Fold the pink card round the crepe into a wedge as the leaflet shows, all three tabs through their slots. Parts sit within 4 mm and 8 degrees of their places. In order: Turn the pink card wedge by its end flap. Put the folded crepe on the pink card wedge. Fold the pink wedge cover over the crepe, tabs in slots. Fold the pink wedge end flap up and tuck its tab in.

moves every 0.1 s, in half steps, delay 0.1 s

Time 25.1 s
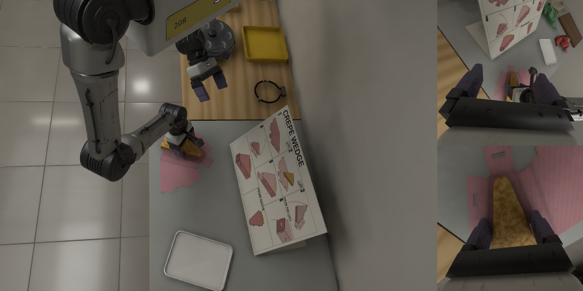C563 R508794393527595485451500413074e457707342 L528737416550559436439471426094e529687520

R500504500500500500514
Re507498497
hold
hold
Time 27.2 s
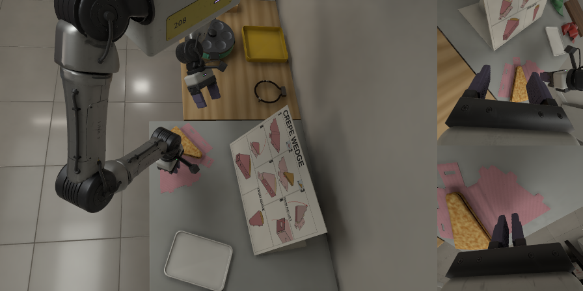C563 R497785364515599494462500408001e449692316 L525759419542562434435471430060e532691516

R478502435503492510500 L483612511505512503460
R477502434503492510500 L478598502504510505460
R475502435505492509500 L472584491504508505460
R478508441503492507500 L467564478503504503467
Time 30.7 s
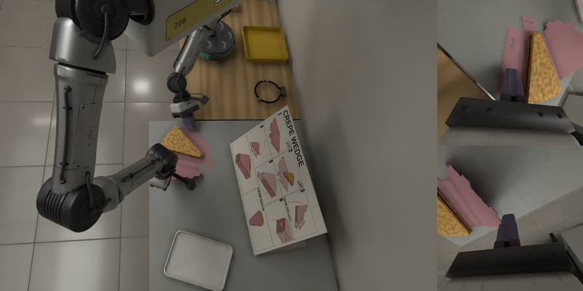C563 R492775354505600498470499404000e448680304 L513793413536565433430471435000e527704493

R512458560
R511468555
R509482539
R505492522
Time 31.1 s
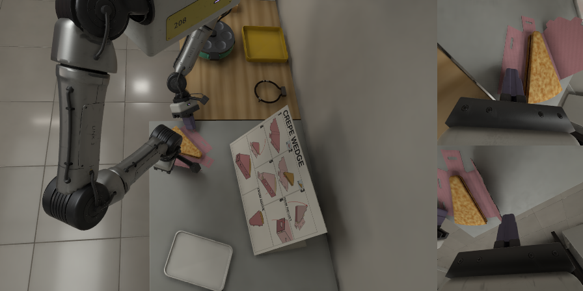C563 R494768364505600498470500404000e450683306 L513793413535565433430471435000e527704493

R502498509
hold
hold
hold
R495502481498500491540
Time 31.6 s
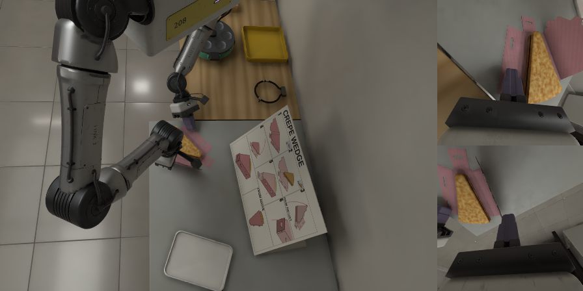C563 R494767365505600499470500405000e450683307 L513793413535565433430471435000e527704493

R489504458496498483540
R482508427493498469540
R480514408493498459540
R477528405493496454540
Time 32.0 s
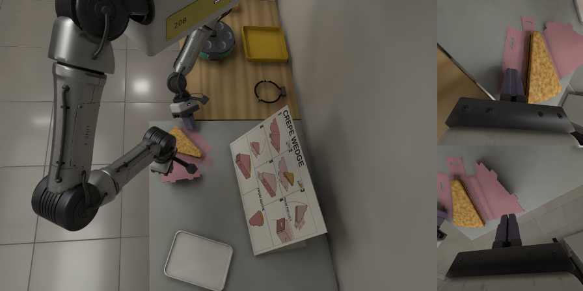C563 R492768355520598495471501404010e438677303 L513793413535565433430471435000e527704493

R480540416494494451540
R483548434495494453536
R485550450496494457500
R490550469495496463500
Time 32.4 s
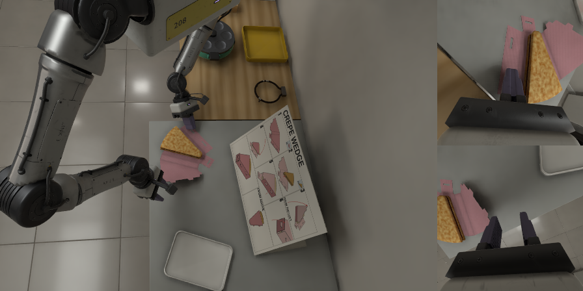C563 R489777339551586493476506403046e423676309 L513793413535565433430471435000e527704493

R493550488495498468500
R495550504494500471500e469552576
R496548511493502472500e484552572
R503538544495502478500e498548564
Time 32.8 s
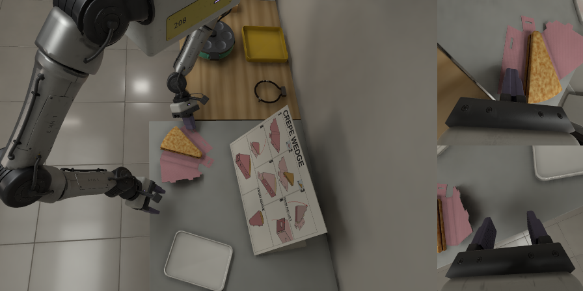C563 R488787337569572491479507402060e417686323 L513793413535565433430471435000e527704493

R515524578497502487500e507544556
R521510602499502493500e509540555
R521504604499502496500
R518500591
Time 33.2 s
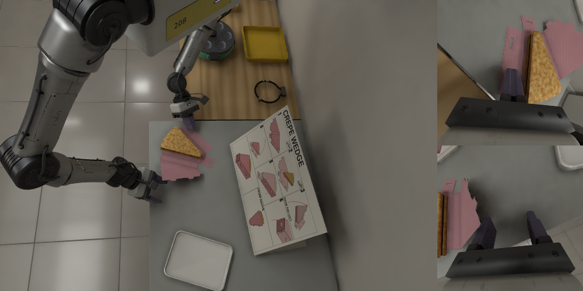C563 R490791353575565489479508403060e418694334 L513793413535565433430471435000e527704493

R515500573499500498500
R510498551499500498500
R508500542
R505498525
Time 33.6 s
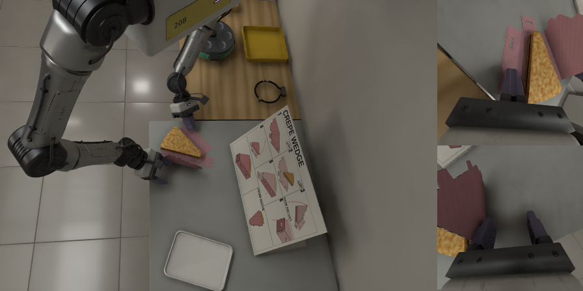C563 R493791367576564488479507403059e419698341 L513793413535565433430471435000e527704493

R503496510
R502492506
R502490509
R502488512
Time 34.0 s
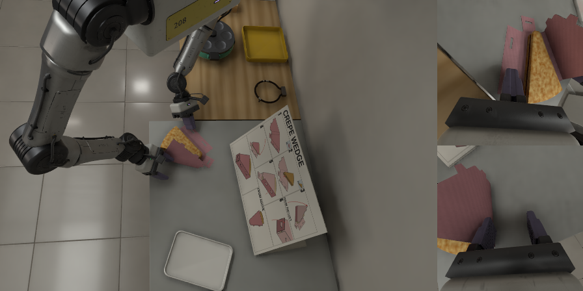C563 R494790369576564488478507403059e418698342 L513793413535565433430471435000e527704493

R504486515 L500506500
R504488517
R505488519
R505492519
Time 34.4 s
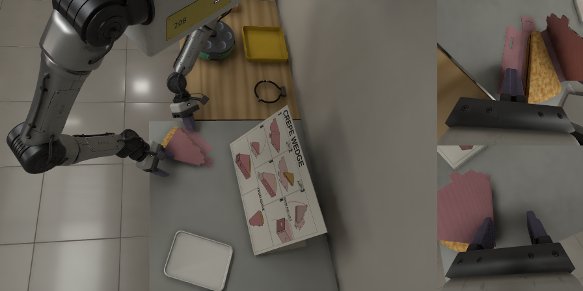C563 R494788372576564488478507403059e417697342 L513793413535565433430471435000e527704493

R504494517
R504492515504500499500
R504490515509500498500
R508490522510500497500
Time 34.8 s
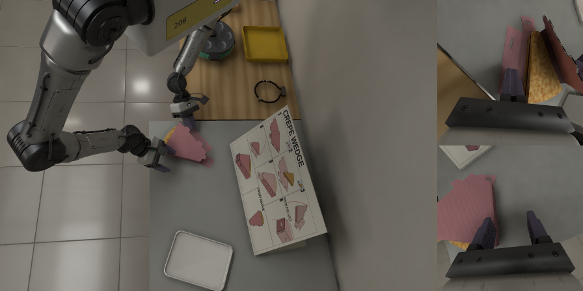C563 R495786375576564489479509403059e417697343 L513793413535565433430471435000e527704493

R513492536513500497500
R522498546513500497500
R528506547512500498500
R524512539504500499500
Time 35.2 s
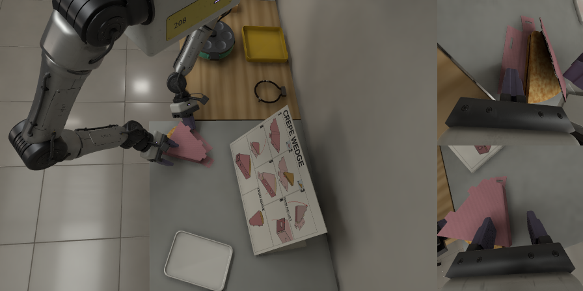C563 R499785382577563495479518404060e419700346 L513793413535565433430471435000e527704493

R517512530496500501500
R509508521488500502500 L500506500505500496500
R504504515487500503500 L499506498511500491500
R503500513490500503500 L499506498514500486500
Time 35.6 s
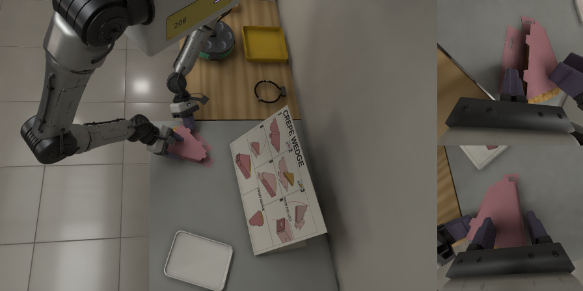C563 R502787388577563492479514403060e422703352 L513793413537566434430473434000e525704492

R502500512490500503500 L497506497517502483500
R502500509 L497506497517500483500
R501500504e506504498 L499506498517500483500
L499506498513500487500
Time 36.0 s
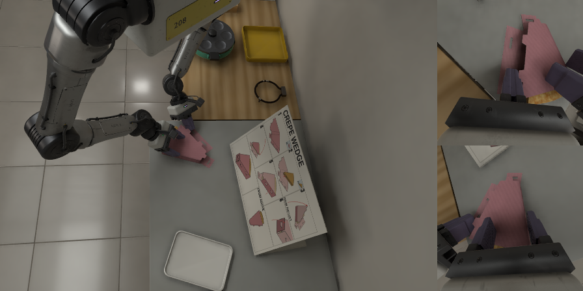C563 R503787391576564489478508403060e423704354 L512793412545568442427489432000e519704490

L499506498508500491500
R500504500 L500506500505500496500
R500506500
hold
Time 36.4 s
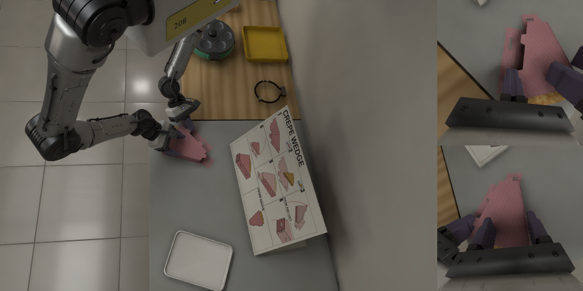C563 R503787390576564489478508403060e423704353 L512793412549568445427497432000e518704489

R498506501
hold
hold
hold
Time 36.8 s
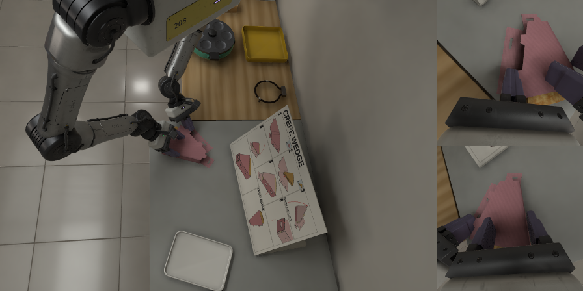C563 R503787390576564489479508403060e423704353 L512793412549568445427497432000e518704489

R497504497 L504498505
R497504493 L511488507
L527484504500500497500
L544488497499500496500
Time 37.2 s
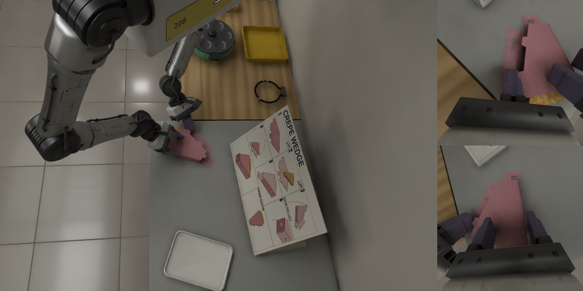C563 R502788390576564489479509403060e423704353 L515791413549568445427498432000e519704491

L559496490498502494500
R502502499 L563500482497502493500
L550506482
L530510486499500496500
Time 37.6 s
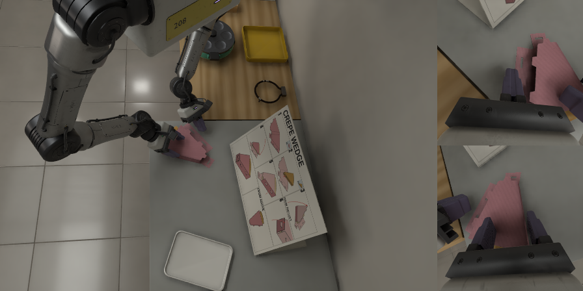C563 R502788390576564489479509403060e423704353 L526791410551565444426500432000e525705491

L511514494
L500514497
L499510498
hold
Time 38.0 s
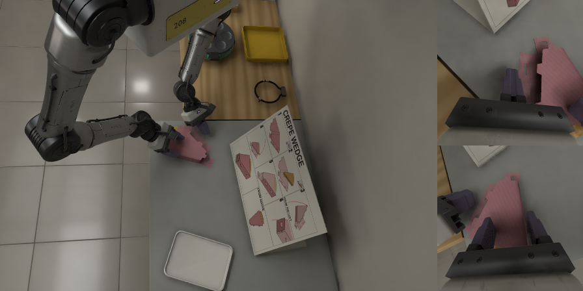C563 R502788390576564489479509403060e423704353 L528793409552564444426500433000e525706489

hold
L495502494
L488500489
L486500486
L490500488
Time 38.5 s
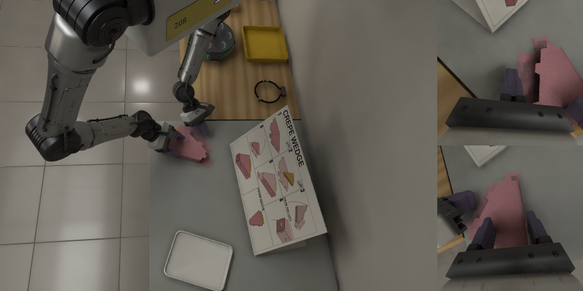C563 R502788390576564489479509403060e423704353 L526793407552564444426500433000e524706488

hold
hold
L497496500
L497492500
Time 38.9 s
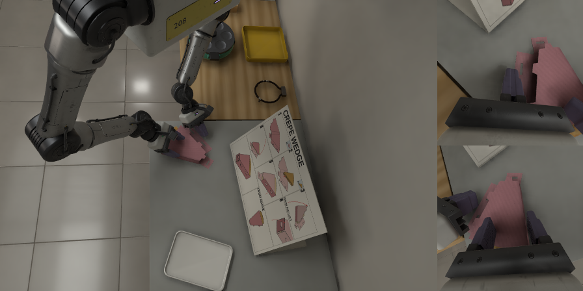C563 R502788390576564489479509403060e423704352 L526793407552565444426501433000e524706487

L497490500
L496488498
L496488498
L495488497
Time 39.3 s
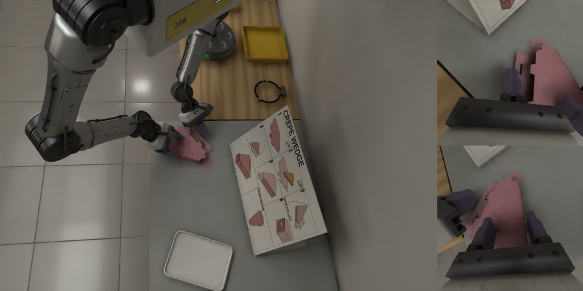C563 R502788390576564489479509403060e423704352 L525790407552565444426500433000e523705489

L496490495
L497492497
L504500502
L509508508
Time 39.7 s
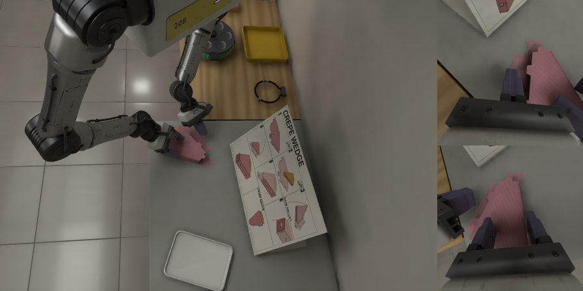C563 R502788390576564489479509403060e423704352 L525789406552565444426500432000e523705489

L510516510
L508518506
L500514500
L496508495
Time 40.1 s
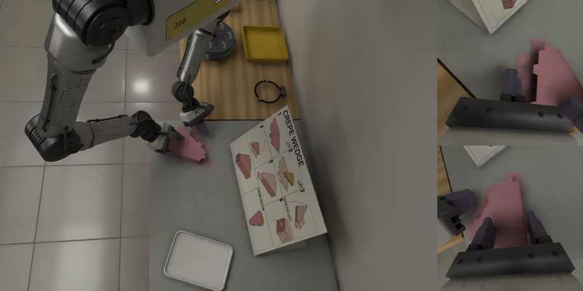C563 R502788390576564489479509403060e423704353 L526792407552564444426500432000e524706488

L493502495
L495496497
L495488497
L495484497
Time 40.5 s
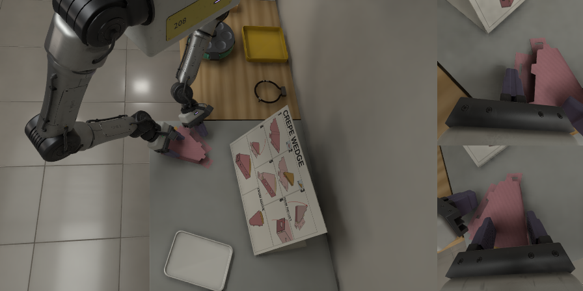C563 R502788390576564489479509403060e423704353 L525791406552565444426500433000e523706488

L493480495
L494480492
L488484489
L487486487
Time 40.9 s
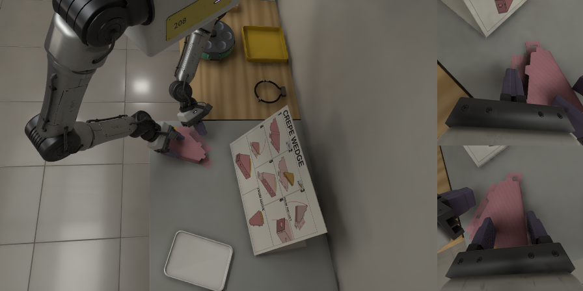C563 R502788390576564489479509403060e423704353 L524788405552565444426500433000e522705489

L484490487
L484492487
L486496486
L487498487
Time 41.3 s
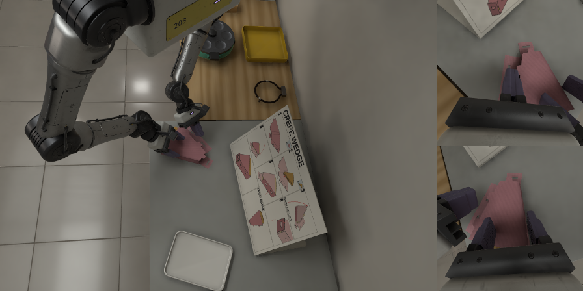C563 R502788390576564489479509403060e423704353 L520786402552565444426500433000e519705488

L490500490
L491500492
L493502495
L497500497
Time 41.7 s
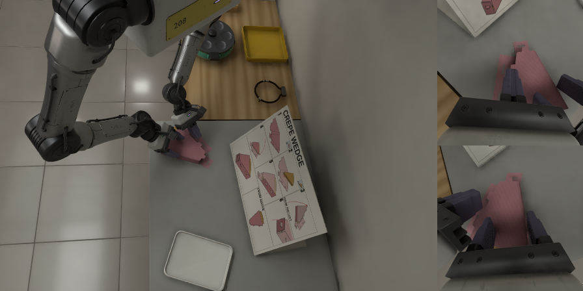C563 R502788390576564489479509403060e423704353 L518786400552565444426500433000e518705486

L499500498
L501500502
L508500506
L513498513
L510498510
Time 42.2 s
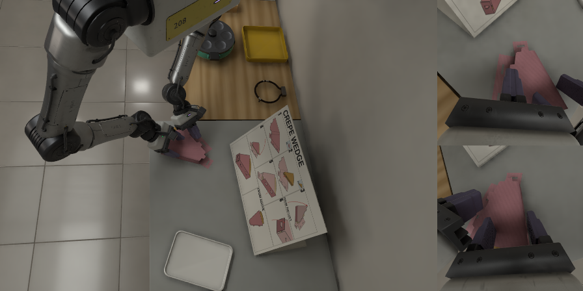C563 R502788390576564489479509403060e423704352 L519786401552565444426500432000e519705487

L504500505
hold
hold
L493502513497500505500
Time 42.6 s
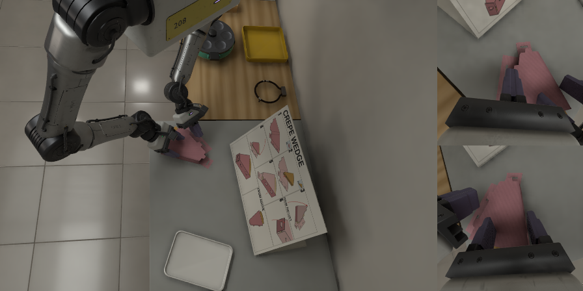C563 R502788390576564489479509403060e423704352 L520786402552565444426500433000e519705488

L483502527495500509500
L473504543493502516500
L469508548491502520500
L473516540488502523500
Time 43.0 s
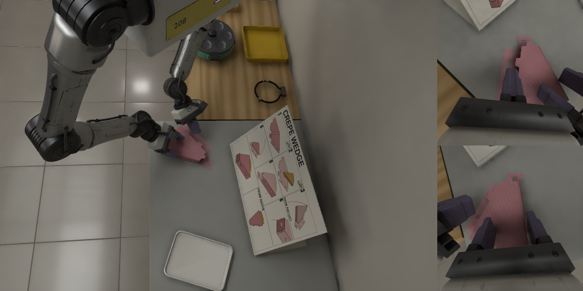C563 R502788390576564489479509403060e423704352 L516786408546566441426491433000e521703494

L481522524488502520500
L491522508489502514500
L496520501492500509500
L496518498
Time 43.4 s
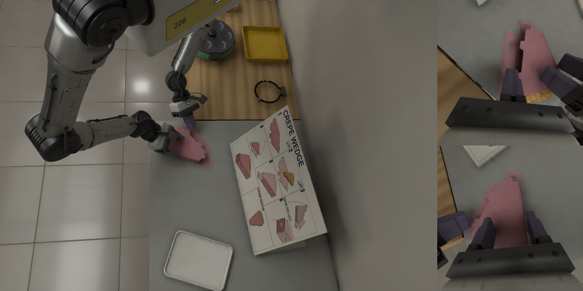C563 R502788390576564489479509403060e423704352 L513790412537566435427477435000e525704494

L496518495497500503500
hold
hold
hold
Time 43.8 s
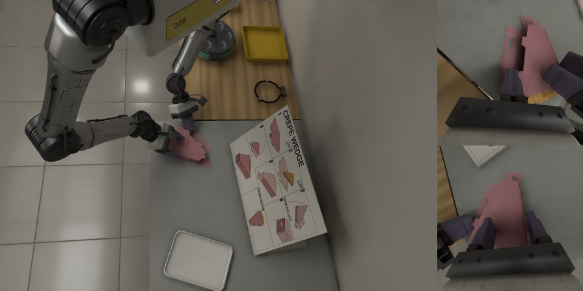C563 R502788390576564489479509403060e423704353 L512793412536566434428474436000e525705492

R499500498 L500504500505500496500
R499496498 L500504500509500492500
L499504498511500488500
R502498499 L499504498514500486500
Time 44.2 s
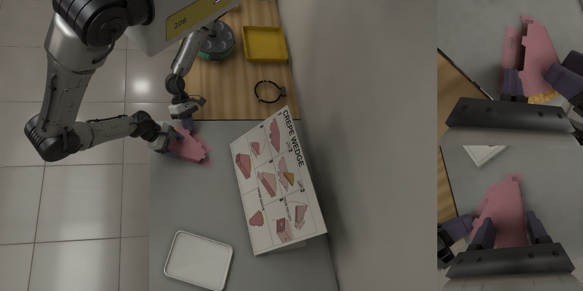C563 R502787389576564489479508403060e422703352 L512793412539567437427481434000e523704491

L499504498514500486500
L499504498514500486500
L499504498510500490500
L500504500506500492500
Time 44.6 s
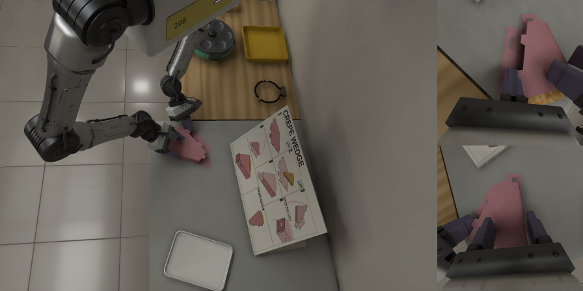C563 R502787389576564489479508403060e423703352 L512793411546568443426494433000e519704489

hold
R500502500
R500504500
R500506500
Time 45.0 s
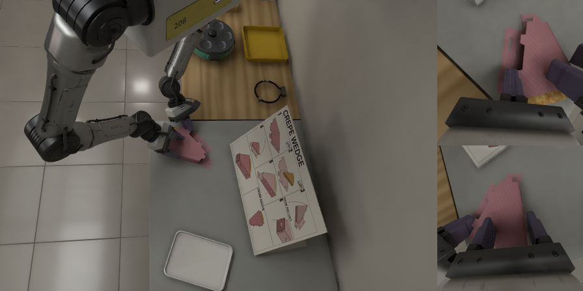C563 R502787389576564489479508403060e423703352 L512793411547568443426495433000e518704489

R500506500
hold
hold
R497506497 L504496505
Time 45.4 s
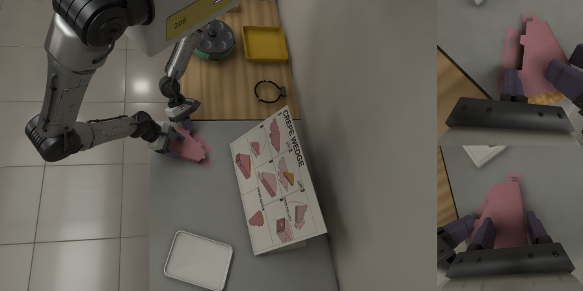C563 R502788389576564489479509403060e423704352 L512793411547568443426495433000e518704489

R496506495 L511488507
R496506495 L529484504500500497500
L546488499501500494500
L560494488499500493500
